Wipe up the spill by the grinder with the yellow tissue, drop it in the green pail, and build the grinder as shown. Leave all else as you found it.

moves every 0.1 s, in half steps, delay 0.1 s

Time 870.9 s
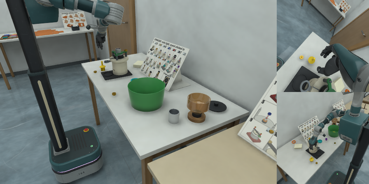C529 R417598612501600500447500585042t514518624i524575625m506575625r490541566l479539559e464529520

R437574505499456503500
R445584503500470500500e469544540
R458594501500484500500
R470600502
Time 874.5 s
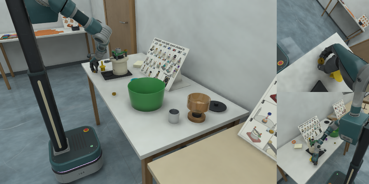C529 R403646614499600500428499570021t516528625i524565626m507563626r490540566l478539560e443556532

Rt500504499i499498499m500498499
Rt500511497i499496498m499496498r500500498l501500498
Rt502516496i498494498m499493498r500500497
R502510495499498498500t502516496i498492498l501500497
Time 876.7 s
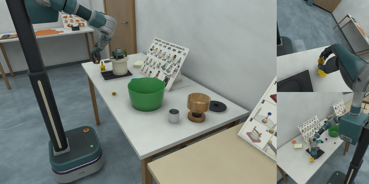C529 R413621613501600500404501529018t515530624i523564626m506562625r490543556l478542551e453541536

R573412499499436503500e513442538
R576412500498436501500e507442544
R577416497498436501500
R577418497498438501500e493458544
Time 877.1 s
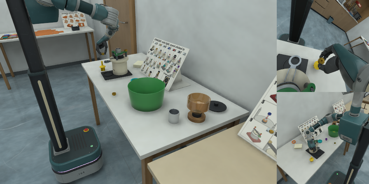C529 R429604612500600501401500483018t515530624i523564626m506562625r490543556l478542551e456530543

R579430496498440501500e487464545
R575448498497446499500
R548488498499462498500
R520522499499480498500
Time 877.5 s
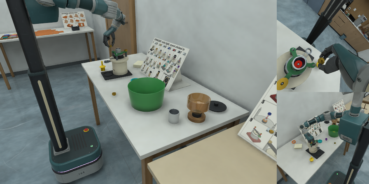C529 R444591611500600500416500446018t515530624i523564626m506562625r490543556l478542551e453524551

R504524498
R499508498499496498500
hold
hold
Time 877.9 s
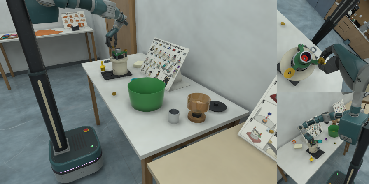C529 R446595611500600500419500441018t515530624i523564626m506562625r490543556l478542551e452525553

R497508499
R497518499
R496520497
R497518499
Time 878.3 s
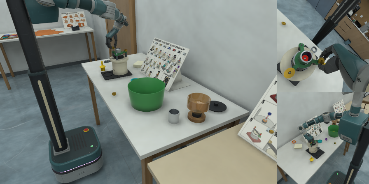C529 R446598611500600500419500441018t515530624i523564626m506562625r490543556l478542551e451527553

R499516498
R497514499
R497508499
hold
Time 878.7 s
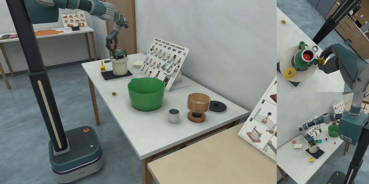C529 R446601611500600500419500441018t515530624i524564626m506562625r490543556l478542551e450528554

hold
R500502500500526500500t501519493i499489496m500491497
R500502500500554500500t501520493i499488496
R500502500502576499500i498488496e535510442
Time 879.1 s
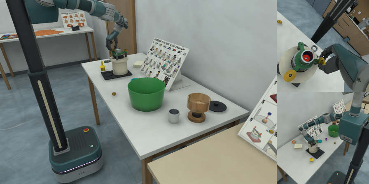C529 R446601611500600500410500456017t514531624i525563625m506563625r490543556l478542551e452529550

R500502500501588497500t503520493m500490496
R500502500499594498500
R500504500500596500500e535514406
R502504499502596499500
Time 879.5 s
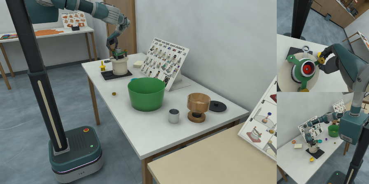C529 R446600611500600499402501520017t514531624i524563625m507563625r490543556l478542551e460532533

R501504497501598497500
R501504497501598497500e522496410
R501506497501596497500
R501506497502584499500
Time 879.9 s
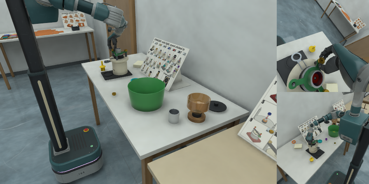C529 R446600611501600499437501578017t515531624i524563625m507562625r490543556l478542551e464530515

R501504497502566499500
R500504500500538500500
R500504500500516500500
hold
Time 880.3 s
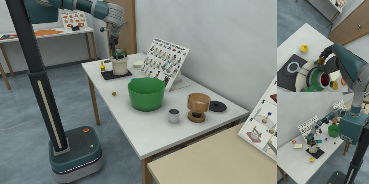C529 R446600611500600500463500593017t515530624i524563625m507562625r490543556l478542551e466529511

hold
R501504497497524499500
R499504498496552497500t504520493
R496502497498570496500e484544477
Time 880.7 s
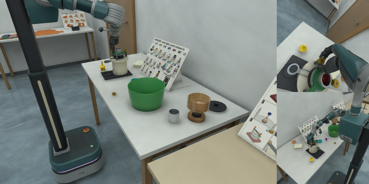C529 R446600611500600500480500598017t515530624i524563625m507562625r490543556l478542551e466529510

R496502497499578498500
R496502497499588498500
R496502497500594496500
R496502497500596496500
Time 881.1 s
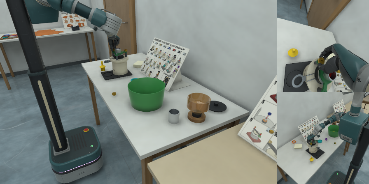C529 R446600610500600500532501595017t516531624i524563625m507562625r490543556l478542551e461539507

R497502499501596497500
R496502500499596498500
R496502500498596496500e457538571
R496502500498588496500
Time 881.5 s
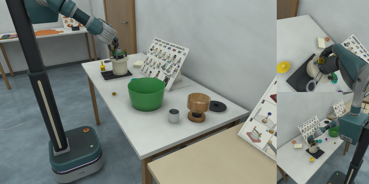C529 R446600610499600501585500553017t516530624i524563625m507562625r490543556l478542551e452553515

R496502500499574498500e464520561
R495500498499548498500
R497500499499522498500
R497502499
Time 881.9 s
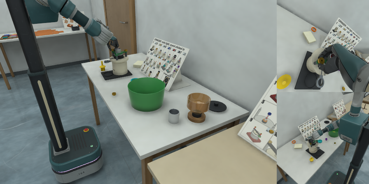C529 R446600610500600501599500511017t516530624i524563625m507562625r490543556l478542551e444557527

hold
Rt502519494i498490497m499492497
R496498502498498501500t501508498i499495499m499496499
R497494504t500499500i500501500m501500500
R497488504500496500500m501501500
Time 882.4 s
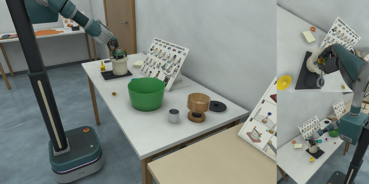C529 R446600610500600500599500511018t516530624i524564626m506562625r490543556l478542551e444557527

R497482504500492500500t500499500i500502500m501502500
R497478504500484500500t500498500i500502500
R496480502500476500500t500496500i500504500m500503499
R497488499500460500500m499505499r500498504l501498502
